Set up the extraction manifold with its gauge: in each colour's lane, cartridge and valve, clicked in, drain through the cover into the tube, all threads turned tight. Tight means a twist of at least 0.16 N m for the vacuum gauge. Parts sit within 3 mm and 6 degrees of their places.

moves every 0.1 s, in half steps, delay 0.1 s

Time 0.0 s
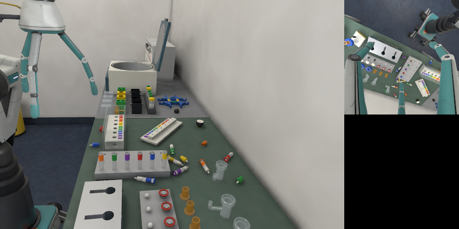C523 R433547375500600500489500599175t500404700i583548700m417548700e362488322

R498498502
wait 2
Re501498494
hold
R498500504e501490492
Re503488492
Re501482490
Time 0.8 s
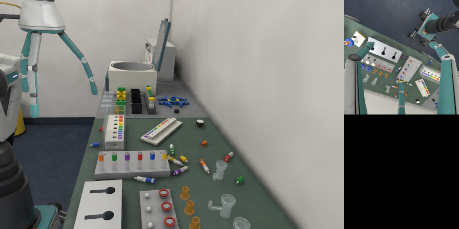C523 R433547375500600500489500599175t500404700i583548700m417548700e362486321

Re501480490
Re501478490
Re501476490
Re501474490
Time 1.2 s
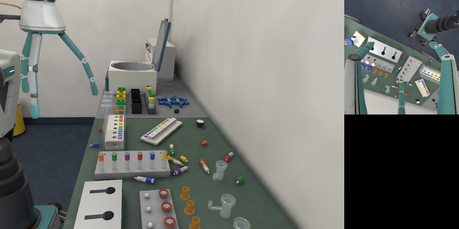C523 R433547375500600500489500599175t500404700i583548700m417548700e362482321

Re503470488
Re503468488
Re503464488
Re505464488
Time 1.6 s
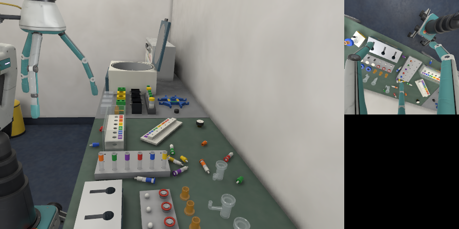C523 R433547375500600500489500599175t500404700i583548700m417548700e362476320

Re505462488
Re507462489
Re507460491
Re507460491
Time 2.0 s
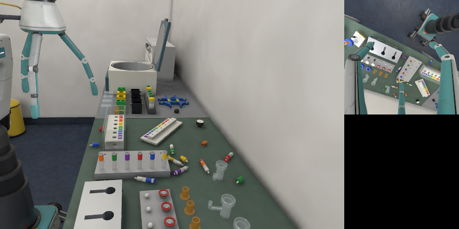C523 R433547375500600500489500599175t500404700i583548700m417548700e363468319

Re507462491
Re509464489
R498498502e509464489
Re511462491
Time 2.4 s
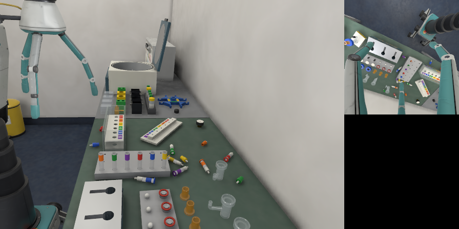C523 R433547375500600500489500599175t500404700i583548700m417548700e365461319

Re511462491
Re513462491
Re513462491
Re515464491
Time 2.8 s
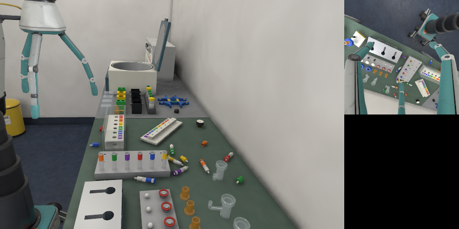C523 R433547375500600500489500599175t500404700i583548700m417548700e367453319

Re515464491
Re515464491
Re517464493
Re517464493
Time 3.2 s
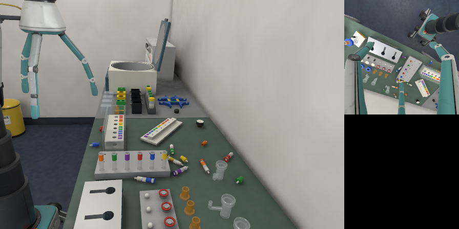C523 R433547375500600500489500599175t500404700i583548700m417548700e370445318

Re517466493
R496496502e519466494
Re521464494
Re523462494
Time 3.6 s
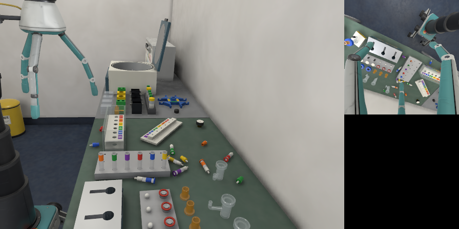C523 R433547375500600500489500599175t500404700i583548700m417548700e374438319

Re524462496
Re522468496
Re518474496
Re514480495
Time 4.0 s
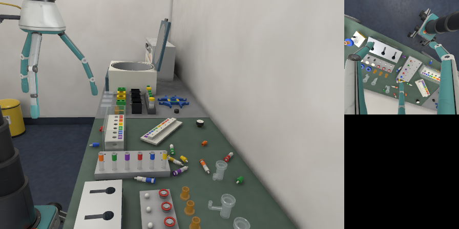C523 R433547375500600500489500599175t500404700i583548700m417548700e379431319

Re512482495
Re511486495
Re509488495
hold
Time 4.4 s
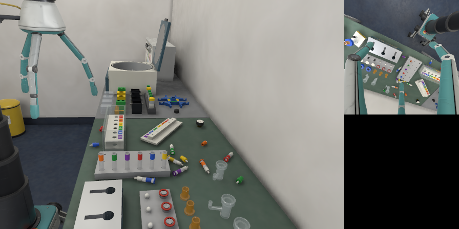C523 R433547375500600500489500599175t500404700i583548700m417548700e382426320

Re505494494
hold
R498494504
hold
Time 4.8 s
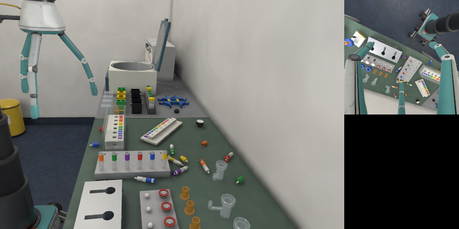C523 R433547375500600500489500599175t500404700i583548700m417548700e383424320

hold
hold
R498494502
R498482502t500506500i495497500m505497500
R498468502t500512500i490494500m510494500
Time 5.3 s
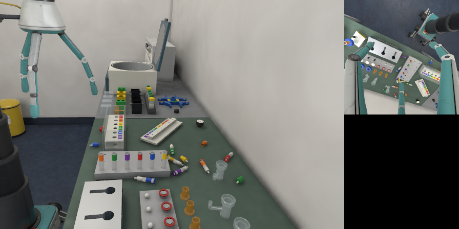C523 R433547375500600500489500599175t500404700i583548700m417548700e383424320

R498458502t500512500i490494500m510494500
R498458502t500511500i491495500m509495500
R498470504t500511500i490495500m510495500
R498484504t500511500i491495500m509495500
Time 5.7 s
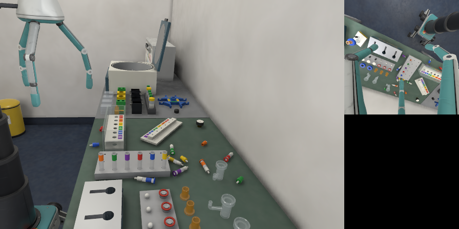C523 R433542375500600500489500599154t500417700i572542700m428542700e380423319

Rt500511500i491495500m509495500
Rt500511500i491494500m509494500
Rt500511500i491494500m509494500
Rt500511500i490494500m510494500
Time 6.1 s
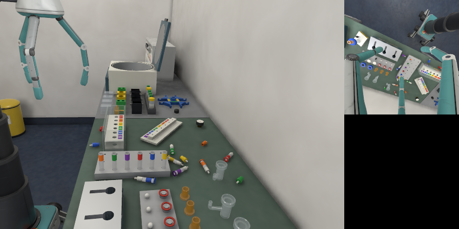C523 R433539375500600500489500599122t500434700i559534700m441534700e379422319

Rt500511500i490495500m510495500
R496496504t500511500i490495500m510495500
Rt500512500i490494500m510494500
Rt500512500i490494500m510494500
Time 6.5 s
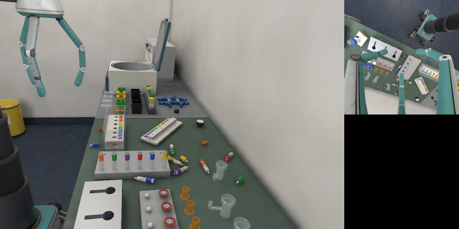C523 R433539375500600500489500599093t500449700i546527700m454527700e379422319

R496496504t500512500i490494500m510494500
Rt500512500i489494500m511494500
Rt500512500i489494500m511494500
Rt500513500i489494500m511494500
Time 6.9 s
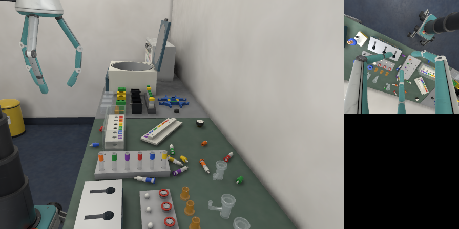C523 R432539375500600500489500599062t500465700i533519700m467519700e379422319

Rt500506500i489494500m511494500
R499496506502502498500t500505500i495497500m505497500
R507494517510508497500t500502499i498499499m502499499e492512481
R519488532525520494500t500510498i491495497m509495497e481522468
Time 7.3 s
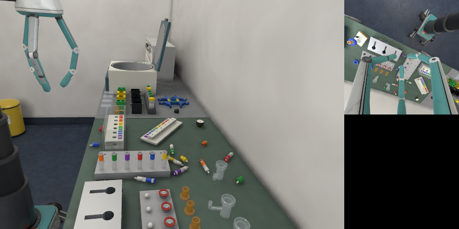C523 R432539375500600500489500599035t500476700i520512700m480512700e378422319

R536476547541532490500t500501500i498499500m502499500e468536453
R559460560558546485500e455554438
R582438566574558483500e446572427
R611416560586570480500e443592420
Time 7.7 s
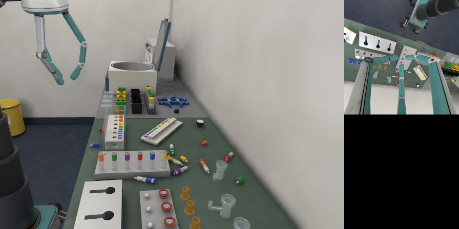C523 R439535384507598521505479598027t500480699i517510699m483510699e374426314

R637394541596580479500e443610420
R656378508602588481500e447628423
R668374469606594486500e454644428
R669386431607596492500e465650439
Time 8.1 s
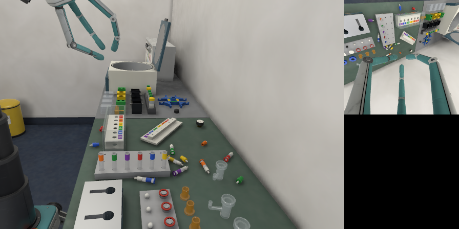C523 R463517394536572559538431561030t500479700i518511700m482511700e366442301

R664412400605594498500e482658452
R649448381598590507500e495654465
R632488377589584514500
R612522390579574519500
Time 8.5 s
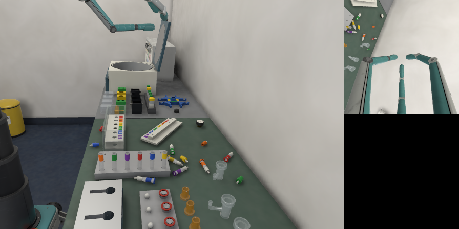C523 R494498378572532561551416484030t500479700i518511700m482511700e362465293

R591544410566562522500
R570554434554550521500e524600502
R550554456540538520500e524576506
R534538477527526514500
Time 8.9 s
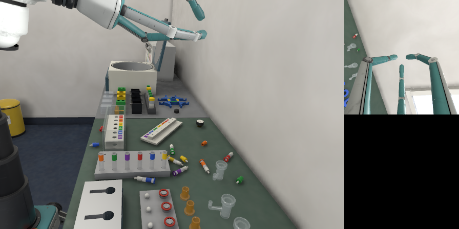C523 R512504359589521540544440433030t500479700i518511700m482511700e365485292

R519522492513516509500
hold
hold
R498496502500500500500
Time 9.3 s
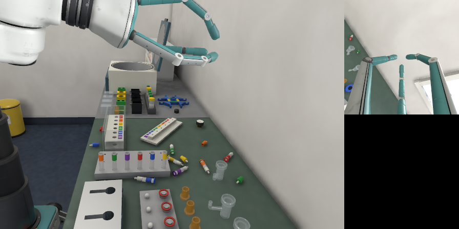C523 R517510355592523532540452422030t500479700i518511700m482511700e368492293

hold
hold
R500498502500502500500
R504506498506504503500
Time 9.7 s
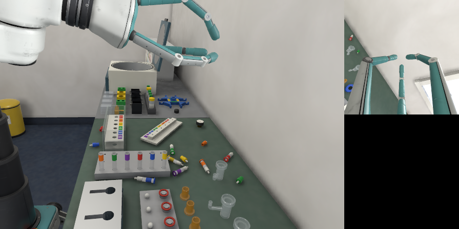C523 R517510355592523532539452421030t500479700i518511700m482511700e368492293

R513524493513512509500
R523550488523520516500
R531580489532528527500
R536614499541534538500e546564524
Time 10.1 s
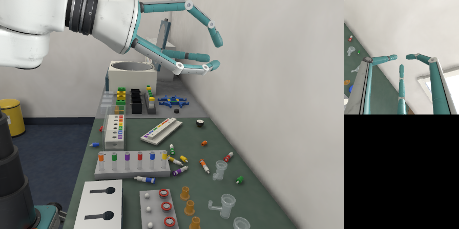C523 R519514353593525528537459416030t500479700i518511700m482511700e370495293

R532644521544536548500e563570536
R521672556545536558500e578574547
R503690595540534570500e591574561
R480694635533528577500e604568574
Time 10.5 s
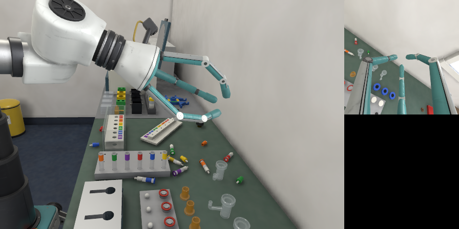C523 R525539354588544518525491403030t500479700i518511700m482511700e380508299

R453684668524520585500e613552585
R423664688514510586500e618536593
R398634690502502585500e617518599
R382602676491496579500e613502601
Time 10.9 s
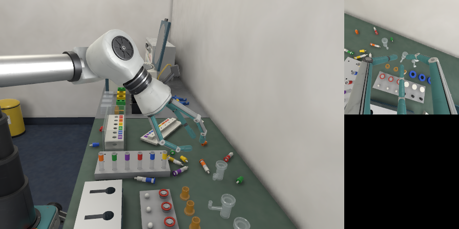C523 R519571376566573518510515402030t500479700i518511700m482511700e399518313

R376570653481492573500e603490600
R378542621476488562500e590480593
R391520590475486552500e575474581
R412506562476488540500e558476568
